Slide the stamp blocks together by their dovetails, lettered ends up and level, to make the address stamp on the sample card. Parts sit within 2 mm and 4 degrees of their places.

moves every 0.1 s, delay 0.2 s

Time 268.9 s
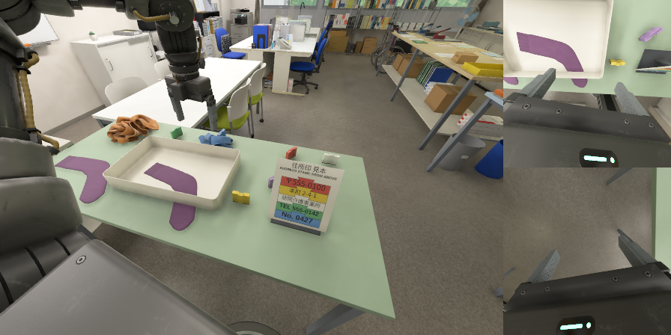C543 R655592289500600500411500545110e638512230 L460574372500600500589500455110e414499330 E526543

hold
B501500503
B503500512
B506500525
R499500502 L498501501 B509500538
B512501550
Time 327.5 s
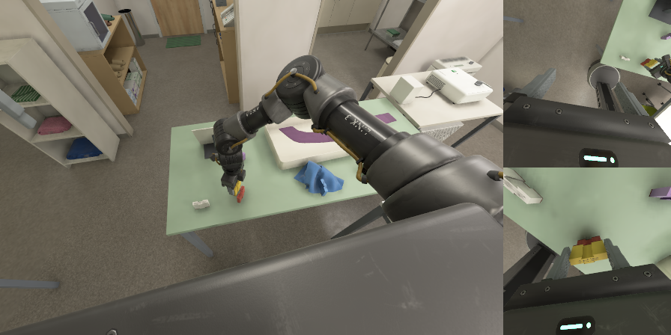C556 R483676339500600500532500595061e528566339 L377569314500600500597500524110e369495252 E486556

R501504500e507512501
R502503499e507509501
R502501499e503504500
R501502499e503504500
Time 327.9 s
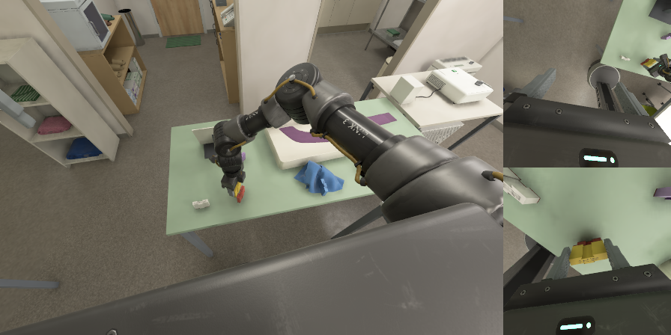C556 R483678339501600500532500595061e530569339 L377569314500600500597500524110e369494252 E486556

R500503500e500503499
R500505500
hold
R500502500
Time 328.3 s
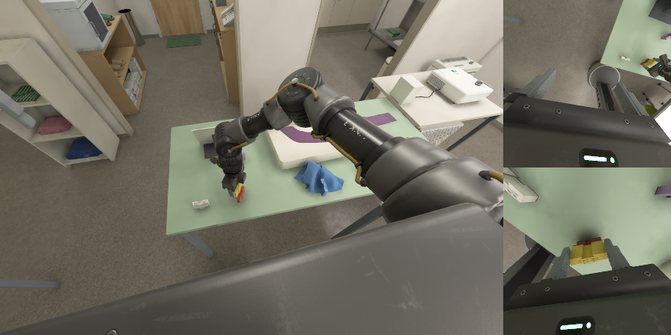C556 R484680339501600500532500595061e530571339 L377569314500600500597500524110e369495252 E486556

R500500500
hold
hold
R500505500
R500511500e502513498
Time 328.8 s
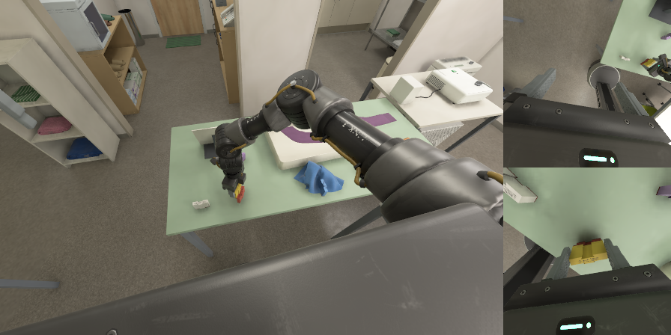C556 R483681339501600500532500595061e530572339 L377570314500600500597500524110e369495252 E486556

R500516500e503520497
R501517500e503521496
R500516500e500514496
R500515500
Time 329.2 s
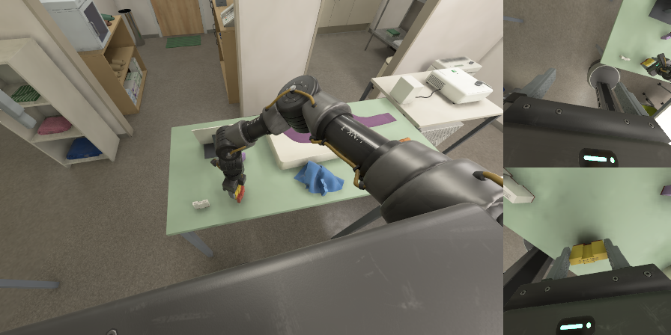C556 R483684339501600499532500595061e531577338 L377569314500600500597500524110e369494252 E486556

R500511500
R500507499
R500504500
hold
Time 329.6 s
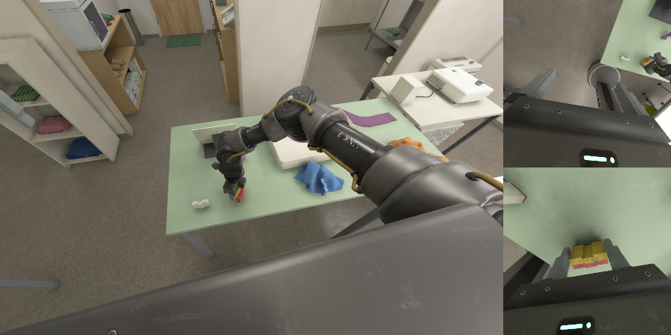C556 R484690339501600500532500595061e530580337 L377569314500600500597500524110e369494252 E486556

hold
hold
R500501500500500500523
hold
R500500500
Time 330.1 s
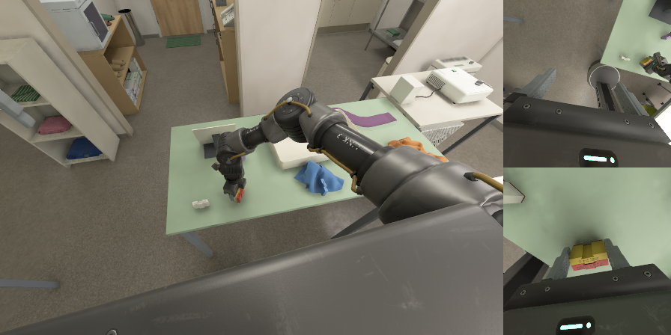C556 R483690339501600500532500595061e530580337 L377569314500600500597500524110e369495252 E486556

hold
hold
hold
hold
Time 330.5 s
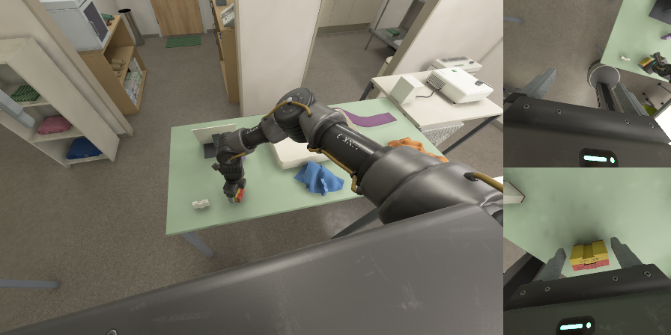C556 R483690339501600500532500595084e530581337 L377569314500600500597500524110e369494252 E486556

hold
R500492500 L505505501500503500474
R502482502 L512512502500506500500
R509471509500499500500 L521522504500511500500
R519465517500498500500 L530530506500516500500
R530465528500498500500 L536537508500519500500
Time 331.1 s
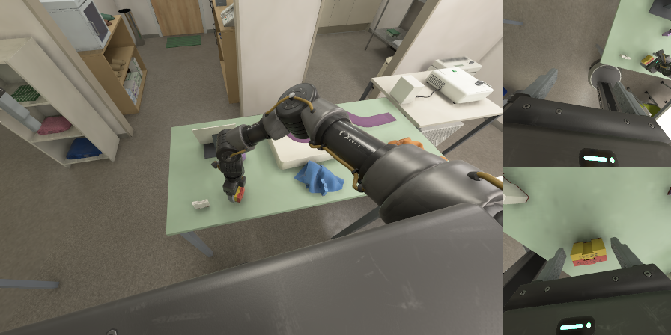C556 R484684340501600500532500595084e532576339 L381573315500600500599500517090e369496254 E486556

R537471536500498500500 L540539509500520500500
R542479541499497500500 L540540508500521500500e502519529
R543484544 L540541508500522499500
R544488545500497500500 L539541508500522499500
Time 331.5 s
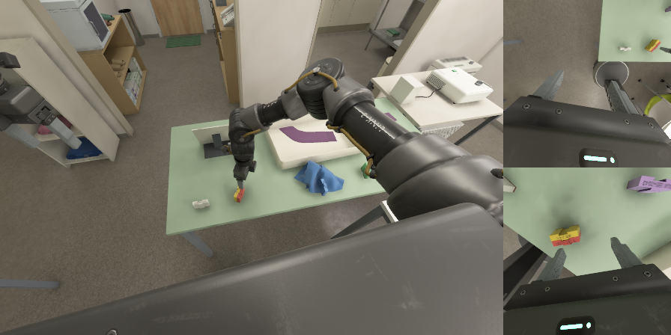C556 R497672352500600500529500596084e545565344 L395588318499600500600501490084e370502264 E486556

R544492544500497500500 L539541508500521499500
R545494544500497500500 L539540508501521500500e511527535
R545495544500497500500e525500501 L539541508501521500500
R547496543e524504500 L538542508500521499500
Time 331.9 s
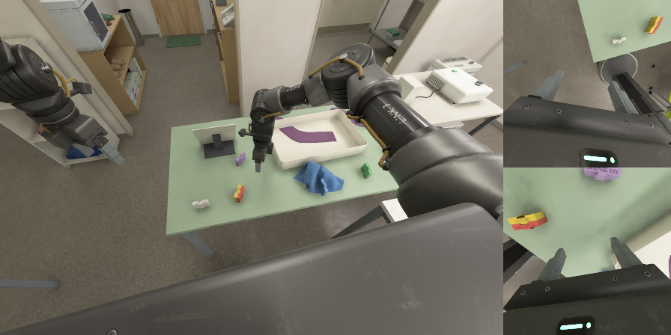C556 R514669370500600500525500597084e557561346 L410604321500600500593500462084e374510277 E486556

R548497541500498500500e522507499 L536543507500521499500
R550498538500497500500e520508498 L535544507500521500500
R551497535e517509498 L534545506501521500500
R554497533501497500500e516508499 L532547506501521500500
